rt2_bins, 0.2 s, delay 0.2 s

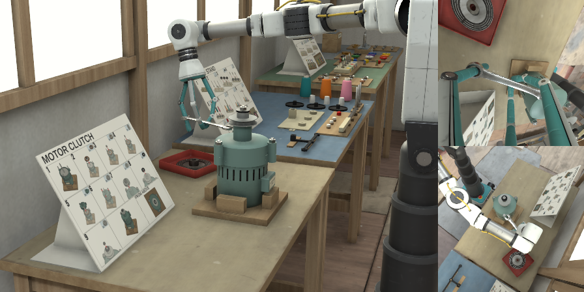R 637 -321 197, -27 15 -95, -85 42 31, 38, tips 0 -65 200, 5 4 199, -5 2 199. Base. Camera 59 1417 696, 28 -91 -29, -96 -29 1

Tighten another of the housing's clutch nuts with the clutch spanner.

0 126 128 128 128 128 128 220 128 127 128 128 128 128 129 129 128 128 128 128
